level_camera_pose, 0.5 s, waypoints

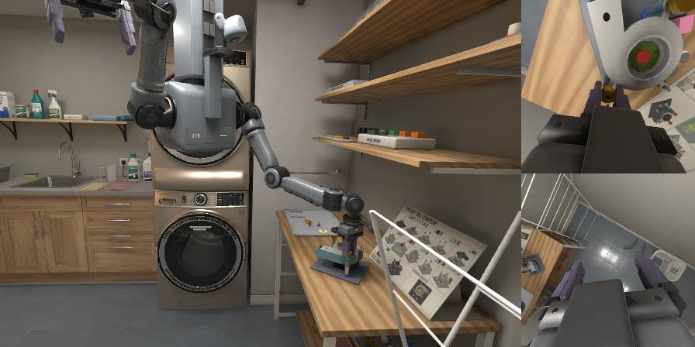R -280 -130 488, 30 90 -31, -72 0 -69, 94. L 368 510 998, 0 100 0, 86 0 51, 24. Base. Camera 1515, 1 19 98, 100 -3 0
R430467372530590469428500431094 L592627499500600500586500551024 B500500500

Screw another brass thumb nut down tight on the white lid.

L592628499500600500581500441000
